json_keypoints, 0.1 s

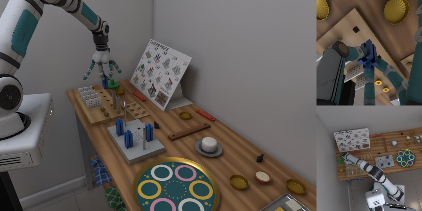R 374 529 945, 0 0 -100, 27 -96 0, 21, tips 0 -20 146, 100 -32 140, 10 15 146, -10 15 146, -97 -31 142. Base. Camera 340 -638 1416, 24 84 -49, 96 -26 3
{"arm": {"points": [373.6, 528.2, 1064.7, 368.6, 548.6, 944.8, 379.6, 508.9, 944.7], "thumb": [0.0, -19.8, 146.0], "index": [99.6, -32.3, 139.5], "middle": [10.0, 15.1, 145.9], "ring": [-10.0, 14.7, 145.8], "little": [-96.6, -31.2, 142.2]}, "base": [0.0, 0.0, 0.000]}

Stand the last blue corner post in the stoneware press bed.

{"arm": {"points": [408.2, 476.8, 1070.4, 405.0, 489.4, 950.4, 412.0, 464.2, 950.4], "thumb": [0.0, -7.7, 139.8], "index": [92.5, -30.3, 143.6], "middle": [6.0, 5.2, 141.0], "ring": [-5.5, 6.3, 140.9], "little": [-100.2, -32.3, 139.4]}, "base": [0.0, -0.1, 0.000]}
